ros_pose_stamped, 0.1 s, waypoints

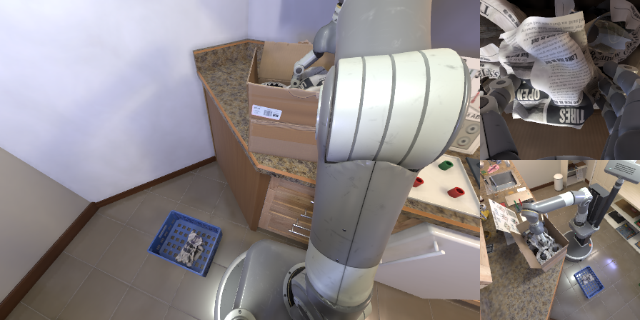R 575 89 1136, 0 0 -100, 9 -100 0, 124, tips 0 -75 176, 30 73 178, 0 73 178, -30 73 178. Base. Camera 10 178 1460, 57 17 -81, 29 -96 0
pose: {position: {x: 0.5751, y: 0.0892, z: 1.1363}, orientation: {x: 0.999, y: 0.044, z: -0.002, w: 0.000}}
gripper: {position: 0.1244}
thumb: {thumb_x: 0.0000, thumb_y: -0.0747, thumb_z: 0.1756}
index: {index_x: 0.0303, index_y: 0.0725, index_z: 0.1783}
middle: {middle_x: 0.0000, middle_y: 0.0730, middle_z: 0.1784}
ring: {ring_x: -0.0303, ring_y: 0.0730, ring_z: 0.1782}
base: {forward: 0.0000, left: 0.0000, turn_left: 0.000}

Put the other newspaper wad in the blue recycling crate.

pose: {position: {x: 0.5748, y: 0.0895, z: 1.1365}, orientation: {x: 0.999, y: 0.044, z: -0.002, w: 0.000}}
gripper: {position: 0.1144}
thumb: {thumb_x: 0.0000, thumb_y: -0.0687, thumb_z: 0.1756}
index: {index_x: 0.0303, index_y: 0.0685, index_z: 0.1784}
middle: {middle_x: 0.0000, middle_y: 0.0690, middle_z: 0.1784}
ring: {ring_x: -0.0303, ring_y: 0.0680, ring_z: 0.1782}
base: {forward: 0.0000, left: 0.0000, turn_left: -0.001}
